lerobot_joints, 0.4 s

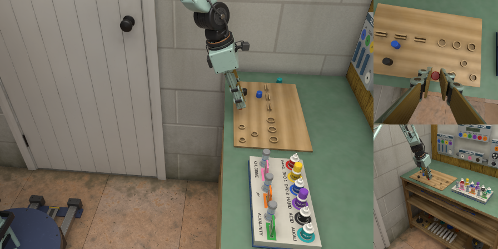R joints -24 58 85 -24 19 45, 963 366 90, 35 1 -94, 1 -100 0, 21. Torso joints 221. Camera 887 -667 821, -9 76 -64, 99 11 0
{"j1.pos": -24.0, "j2.pos": 57.9, "j3.pos": 85.3, "j4.pos": -24.2, "j5.pos": 19.4, "j6.pos": 45.0, "grip.pos": 12, "t1.pos": 221.1}

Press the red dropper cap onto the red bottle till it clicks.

{"j1.pos": -19.6, "j2.pos": 55.9, "j3.pos": 82.4, "j4.pos": -16.1, "j5.pos": 23.3, "j6.pos": 32.6, "grip.pos": 0, "t1.pos": 221.0}
